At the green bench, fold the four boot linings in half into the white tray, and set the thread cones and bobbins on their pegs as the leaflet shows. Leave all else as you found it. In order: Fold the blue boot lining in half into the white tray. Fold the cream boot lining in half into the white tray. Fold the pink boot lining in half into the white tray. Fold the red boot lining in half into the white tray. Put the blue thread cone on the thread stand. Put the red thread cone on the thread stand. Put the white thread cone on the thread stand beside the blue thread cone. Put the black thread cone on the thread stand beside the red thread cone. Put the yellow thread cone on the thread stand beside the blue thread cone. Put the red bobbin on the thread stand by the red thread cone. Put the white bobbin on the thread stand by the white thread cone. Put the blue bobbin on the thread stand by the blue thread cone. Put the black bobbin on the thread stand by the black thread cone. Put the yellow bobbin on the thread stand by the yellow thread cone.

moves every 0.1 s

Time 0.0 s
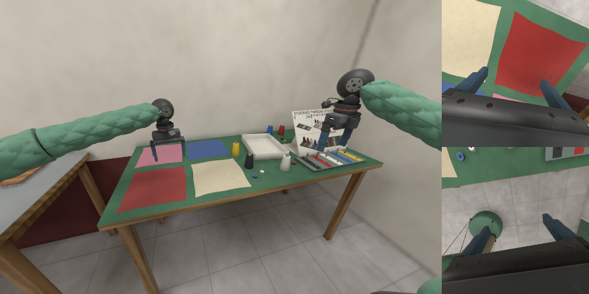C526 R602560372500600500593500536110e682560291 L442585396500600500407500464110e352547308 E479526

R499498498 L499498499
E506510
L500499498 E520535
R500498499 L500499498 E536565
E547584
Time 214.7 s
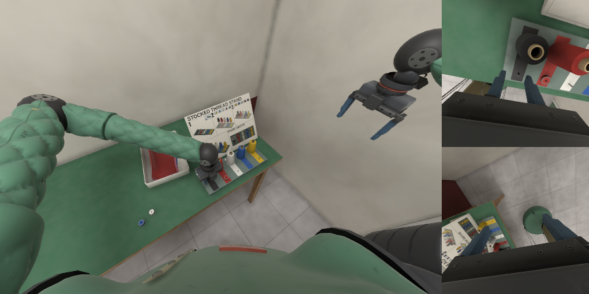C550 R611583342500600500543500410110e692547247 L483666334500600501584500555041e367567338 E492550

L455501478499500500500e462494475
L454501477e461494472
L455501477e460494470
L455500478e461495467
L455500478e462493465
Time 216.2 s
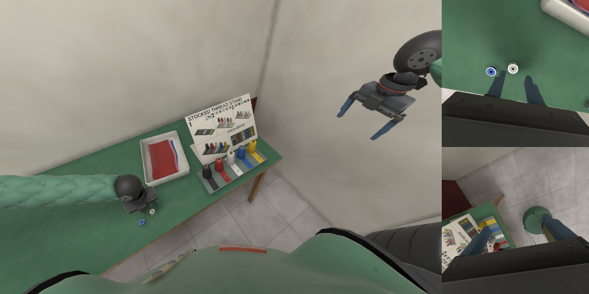C550 R612583343500600500543501410110e693548248 L419671304500600500584500555041e311564268 E492550

L493522497
L498520499
L500517499
L499512498
L499508498
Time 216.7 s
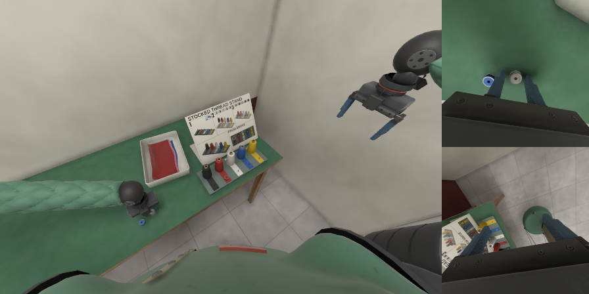C550 R612583343500600500543500410110e693547247 L417682303500600500584500555041e311568268 E492550

L499504498
hold
hold
L500499500
hold
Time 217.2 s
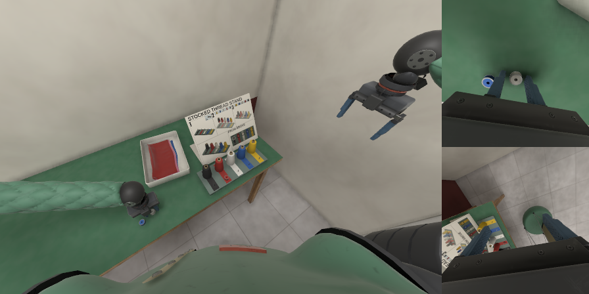C550 R612583343500600500543500410110e693548248 L418682303500600500584500555041e311569269 E492550

hold
L499499499500500500495
hold
L499499499501500500495
L499499499501500500495
hold
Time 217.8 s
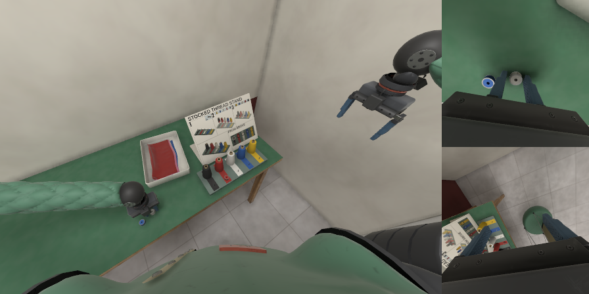C550 R612583343500600500543500410110e693548247 L417682303500600500584500555036e311569269 E492550

L500499499500500500495
hold
L500500498500500499495
L499500498
L499499499500500500495
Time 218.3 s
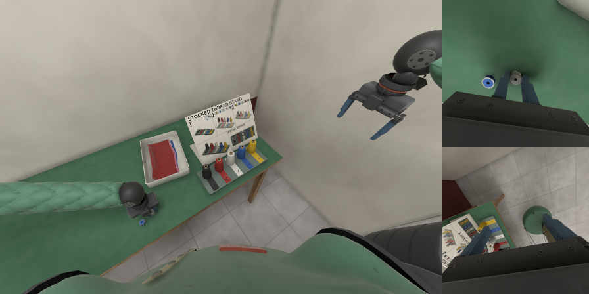C550 R612583343500600500543500410110e693548247 L417683303500600500584500555026e311569268 E492550

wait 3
L499499499500500500495
hold
hold
L500493499500500500504
L500484499
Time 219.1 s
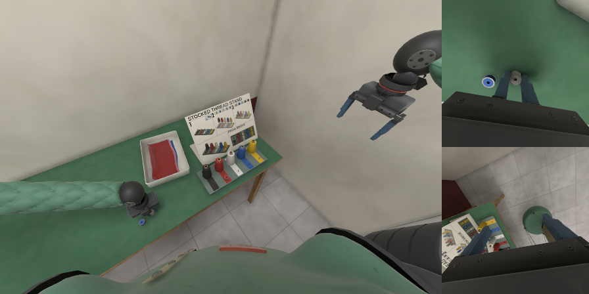C550 R612583343500600500543500410110e693548247 L418681303500600500584500555024e311569268 E492550

L504476501
L510472503
L524475509e511495531
L537482514e522501552
L546488518
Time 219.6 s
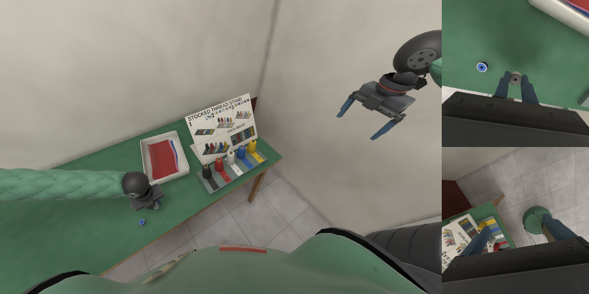C550 R612583343500600500543500410110e693548248 L428669307500600500584500555024e315566280 E492550

L547493517
L548495517
L547496517
L547495516e540510551
L546495516e542508548
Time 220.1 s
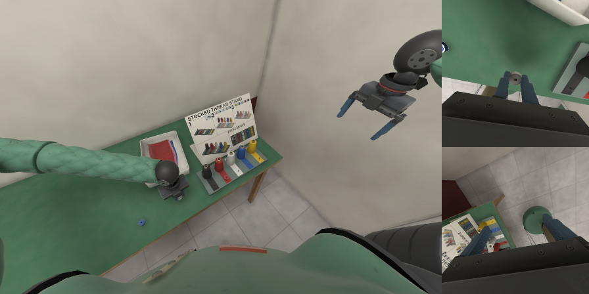C550 R612583342500600500543500410110e693547247 L453667316500600500584501555024e334572308 E492550

L547495518e544509545
L546496519e544508541
L547496520
L546496521
L545497523
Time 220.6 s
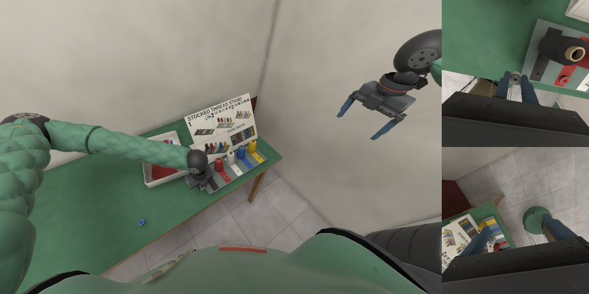C550 R612583342500600500543500410110e692547247 L476665326500600500584501555024e357576329 E492550

L544498524
L543498525
L541498526e542503523
L541498528e543501522
L541498528e543502520
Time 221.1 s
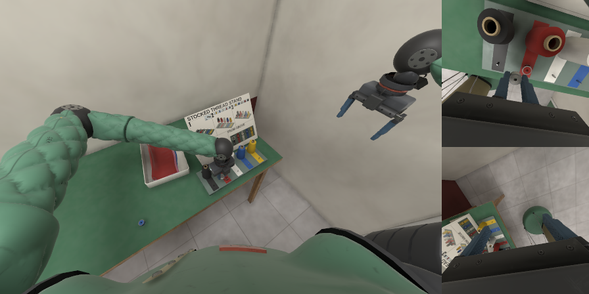C550 R611583342500600500543500410110e692547247 L499665340500600500584501555024e380578342 E492550

L537498525e538503516
L532498522
L526499518
L521499514
L516498510
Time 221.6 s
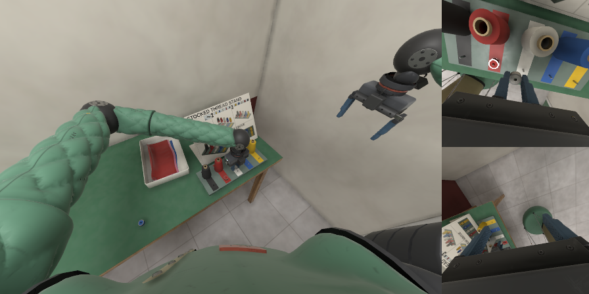C550 R611583342500600500543500410110e692547247 L518665353500600500584501555024e395579348 E492550

L511498507
L505498503
hold
hold
hold
L499503499
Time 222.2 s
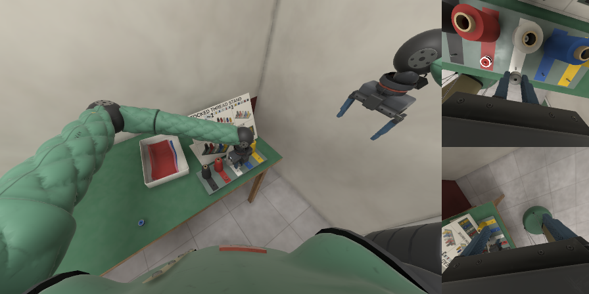C550 R611583342500600500543500410110e692547247 L521664355500600500584500555024e398580349 E492550

L499507499
L499509499
L500509499
L500509499
L499509499
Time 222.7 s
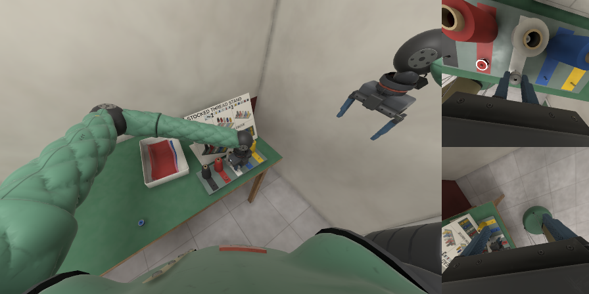C550 R611583342500600500543500410110e692547247 L521669355500600500584500555024e399583349 E492550

L499509499
L499509499
L499509499
L499509499
L499508499
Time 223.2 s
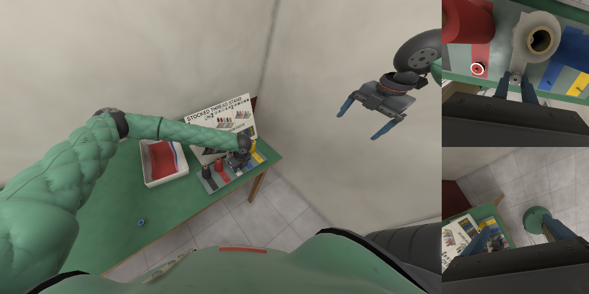C550 R611583342500600500543500410110e692547247 L521676355500600500584500555024e400586348 E492550

L499506499
L499504499
L499503499
hold
hold
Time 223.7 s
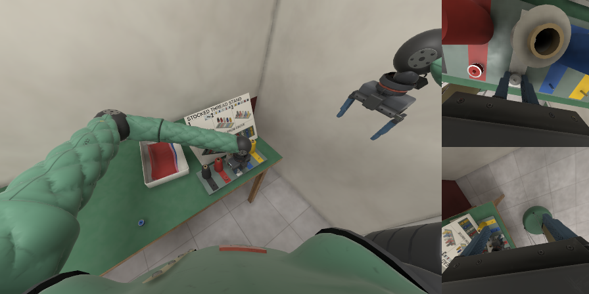C550 R611583342500600500543500410110e692547247 L521678355500600500584500555024e400588348 E492550

hold
L499498499500500500516
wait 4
L500499499
hold
hold
hold
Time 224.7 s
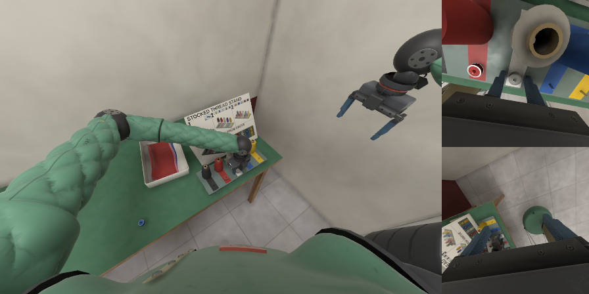C550 R611583342500600500543500410110e692547247 L521678355500600500584500555040e400588348 E492550

L499493499e502496502
L499486499e502492503
L498478498e500487504
L495474496e497487503
L485477491
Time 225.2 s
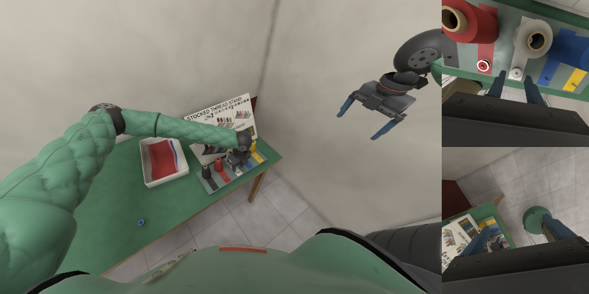C550 R611583342500600500543500410110e692547247 L520669354500600500584500555040e398582349 E492550

L473483484
L463490478
L458497476
L455500474
L457500474
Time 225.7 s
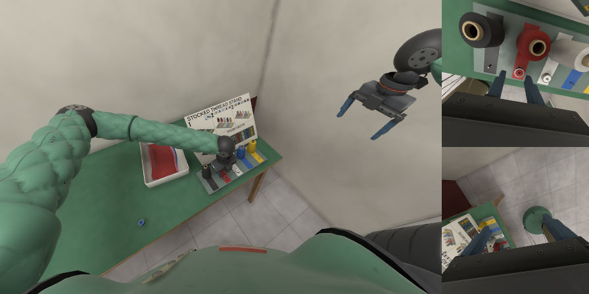C550 R611583342500600500543500410110e692547247 L502666344500600500584500555040e380579342 E492550

L457500474e463494482
L457501475
L456500475
L457500474
L456500474
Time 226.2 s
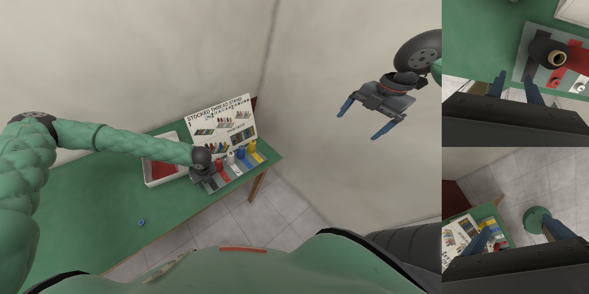C550 R611583342499600500543500410110e692547247 L477666330500600500584500555040e358577330 E492550

L457500474
L456500474
L457500474e463491467
L457501475e464490465
L456501475e463491460
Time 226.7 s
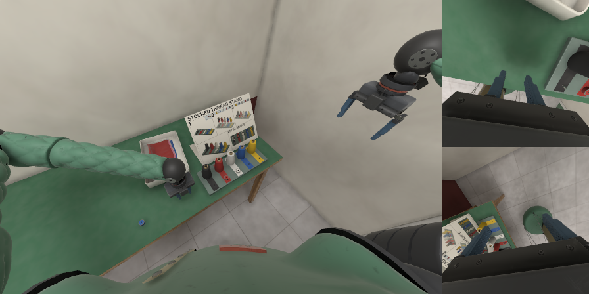C550 R612583342499600500543500410110e693547247 L456667318500600500584500555040e337573311 E492550

L456500475e464490457
L457499475
L456500474
L457501475
L457500474
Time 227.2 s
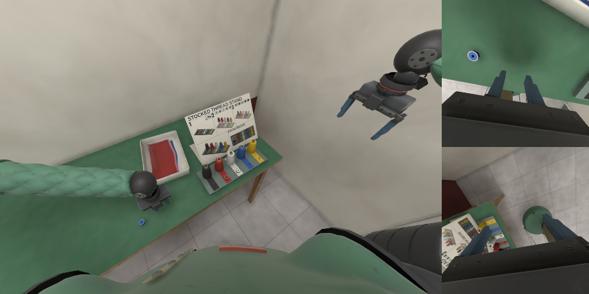C550 R612583343500600500543500410110e693547247 L431668304500600500584500555040e318568284 E492550

L457500475
L459500476e476485442
L463503480e482489447
L470507482e486498451
L476514485e491504462
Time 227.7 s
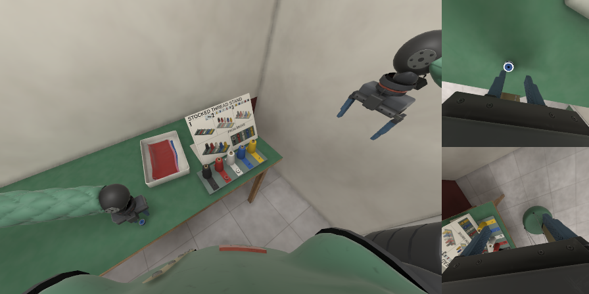C550 R612583343499600500543500410110e693548248 L412670293500600500584500555040e306563253 E492550

L484519490
L493522496
L498520499
L500517499
L500512499
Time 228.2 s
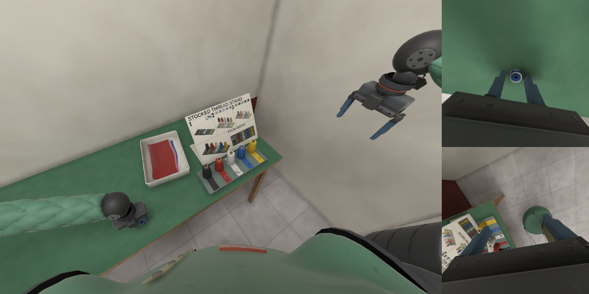C550 R612583343500600500543500410110e693547248 L409680292500600500584500555040e306567250 E492550

L500508498
L499503499
L499501499
hold
hold
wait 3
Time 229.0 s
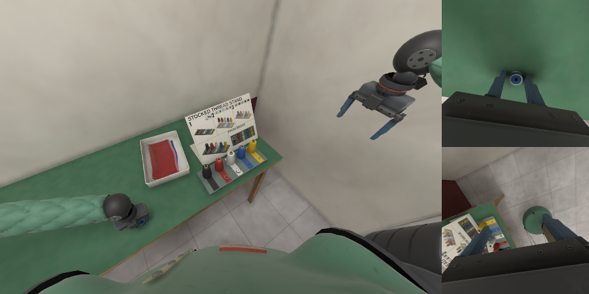C550 R612583343500600500543500410110e693548248 L409683291500600500584500555040e306568251 E492550

L500499500
hold
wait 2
L499500499500500500495
hold
L500499499500500500495
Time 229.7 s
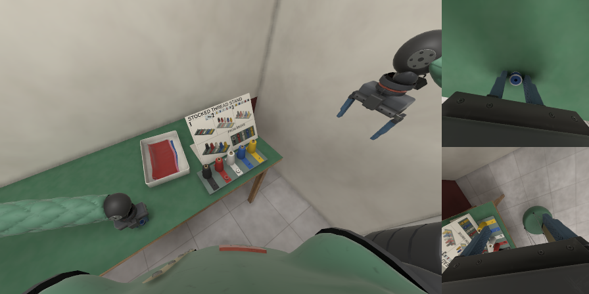C550 R612583343500600500543500410110e693548248 L409683292500600500584500555035e306568251 E492550

L500499499500500500495
hold
L499499499501500500495
L499499499501500500495
hold
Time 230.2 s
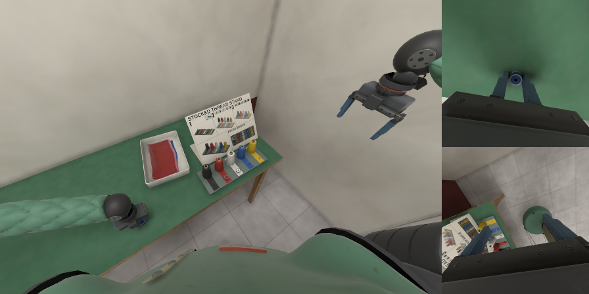C550 R612583343500600500543500410110e693548248 L409683292500600500584500555030e306568251 E492550

L500499499500500499495
hold
L499499499500500500495
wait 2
L500500499
L500500499500500500504
hold
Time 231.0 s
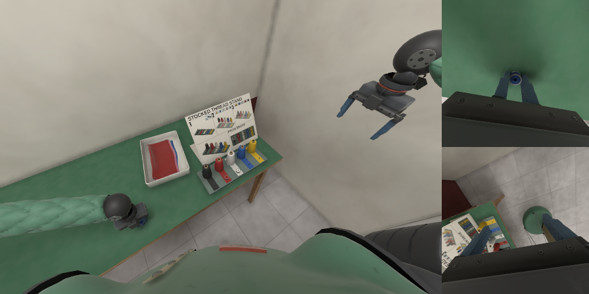C550 R612583343500600500543500410110e693548248 L409683292500600500584500555025e306568251 E492550

hold
L500492499
L500484499
L503476501
L509472503
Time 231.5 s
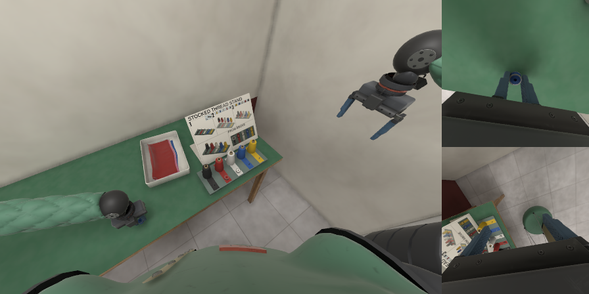C550 R612583343500600500543500410110e693548248 L410677292500600500584500555024e306566249 E492550

L523474510e506498530
L536481518e514505555
L542489522e521511566
L545494522
L546496522
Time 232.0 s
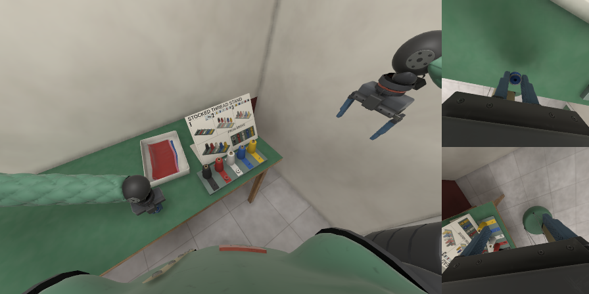C550 R612583343500600500543500410110e693547248 L431668302500600500584500555024e314570274 E492550

L544496520
L545495520
L545496521e538511557
L544496522e539508553
L545496523e540509549
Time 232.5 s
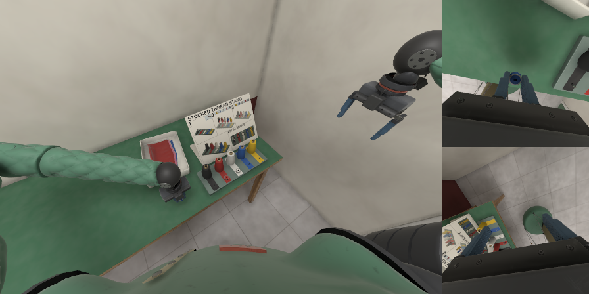C550 R612583343500600500543500410110e693548247 L455666314500600500584500555024e332577304 E492550

L546496522e542509546
L545496522
L544495523
L543496523
L542497523
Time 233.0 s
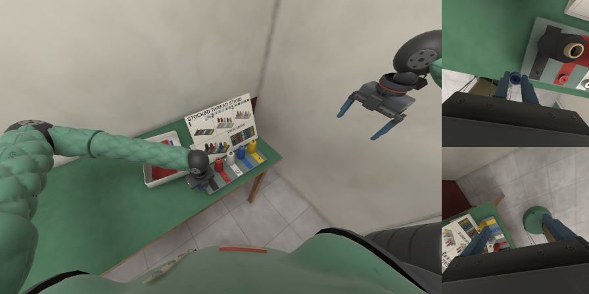C550 R612583342500600500543500410110e692547247 L477665325500600500584500555024e354581326 E492550

L543498525
L542498525
L543498527
L541498527e543501524
L541498528
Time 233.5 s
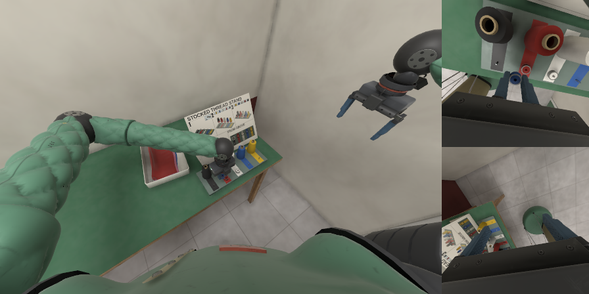C550 R611583342500600500543500410110e692547247 L502664341500600500584500555024e377583340 E492550

L541498528
L542499528
L540499527
L540498527
L536498524
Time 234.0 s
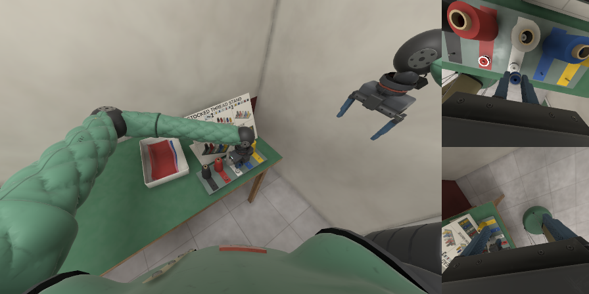C550 R611583342500600500543500410110e692547247 L525664357500600500584501555024e399585348 E492550

L532498521
L526498517e531501507
L521499514e527499506
L515499510
L511498506
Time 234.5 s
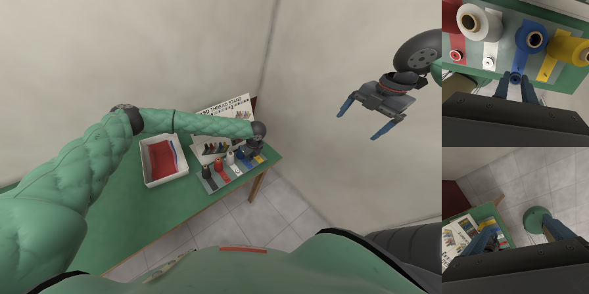C550 R611583342500600500543500410110e692547247 L536665364500600500584500555024e412584351 E492550

L505498503
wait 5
L499498498
hold
hold
hold
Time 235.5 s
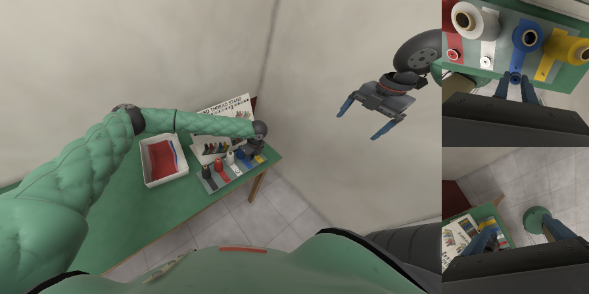C550 R611583342500600500543500410110e692547247 L537664365500600500584500555024e414585352 E492550

L499502499
L499506500
L499509500
L500510499
L500510499
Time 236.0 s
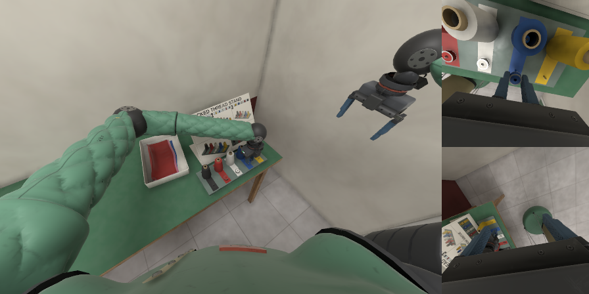C550 R611583342500600500543500410110e692547247 L537668366500600500584500555024e414587351 E492550

L500509499
L499509499
L499509499
L499509499
L499509499
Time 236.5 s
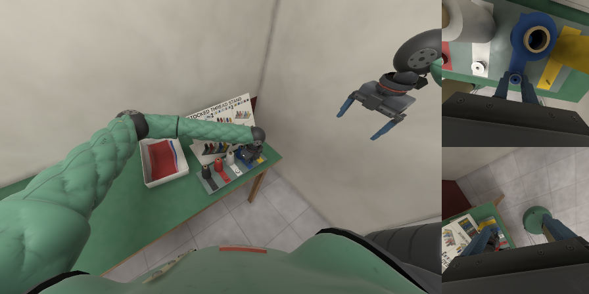C550 R611583342500600500543500410110e692547247 L538675366500600500584500555024e415590350 E492550

L499508499
L499507499
L499505499
L499503499
hold
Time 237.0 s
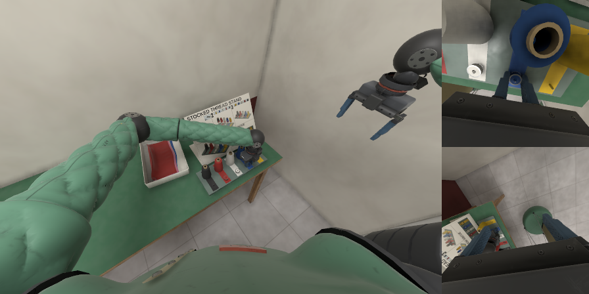C550 R611583342500600500543500410110e692547247 L538678366500600500584500555024e415592350 E492550

hold
L500499499500500500516
hold
hold
L499499499
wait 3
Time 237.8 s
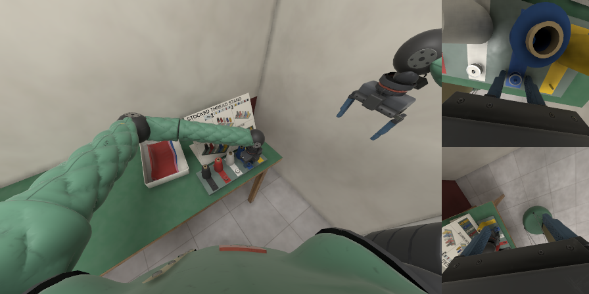C550 R611583342500600500543500410110e692547247 L538678366500600500584500555040e416592349 E492550

hold
L499492499
L499485499
L499477499
L499471499e502485505
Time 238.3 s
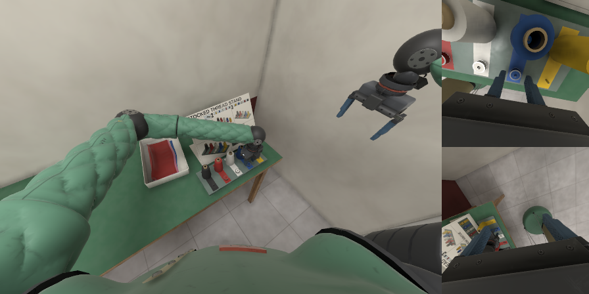C550 R611583342500600500543500410110e692547247 L538673366500600500584500555040e415590350 E492550

L499463499e500481506
L498456500e499479506
L494453503e497476506
L488450508
L481453513
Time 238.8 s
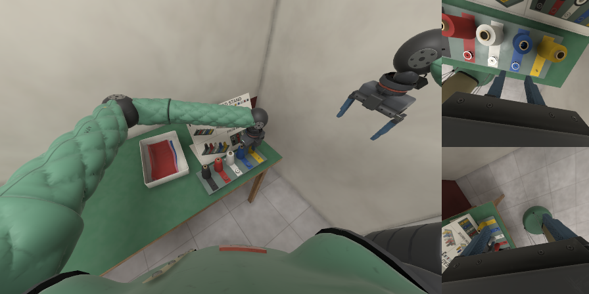C550 R611583342499600500543500410110e691547247 L534648368500600500584500555040e410576353 E492550

L475458516
L472461519
L471462521
L470461521
L471462520e481478497
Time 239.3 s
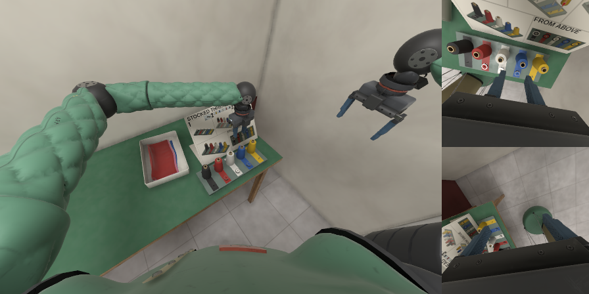C550 R611583342500600500543500410110e692547247 L519627379500600500584500555040e397565352 E492550

L471463520e483477497
L470463521
L468465522
L467467524
L464470526
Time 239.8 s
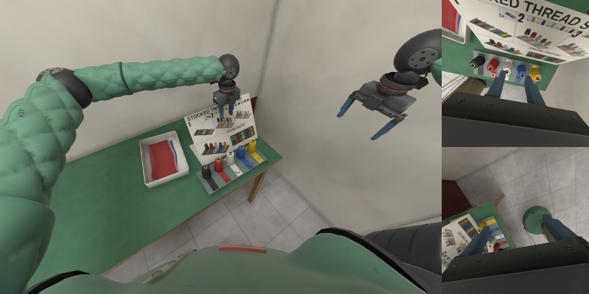C550 R611583342500600500543500410110e692547246 L503609392500600500584500555040e385553348 E492550

L463475526
L461479528
L461484528e485492493
L459489529e485492493
L458492530
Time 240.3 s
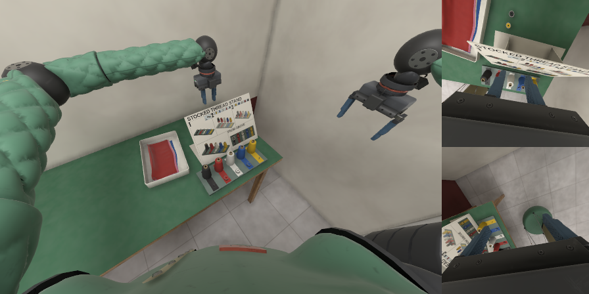C550 R611583342500600500543500410110e692547246 L482601408500600500584500555040e374547343 E492550

L458496530
L458499530
L459504529
L461510528
L464519526e499511499
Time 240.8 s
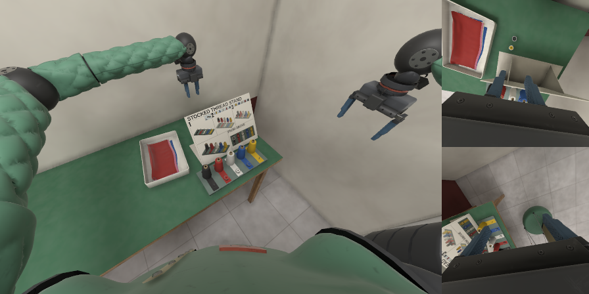C550 R612583342500600500543500410110e692548246 L461604425500600499584500555040e367549339 E492550

Re500499506 L469529522e501514500
L477539516e504519502
Re500503507 L484546510e506526502
L491547506e508524503
L494548503
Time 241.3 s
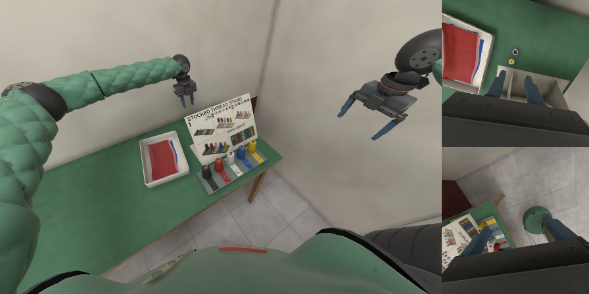C550 R612583342500600500543501410110e693548246 L452624432500600499584500555040e366558338 E492550

L496551501
L496550501
L497550501e513528502
L497549501e514524503
L498546500
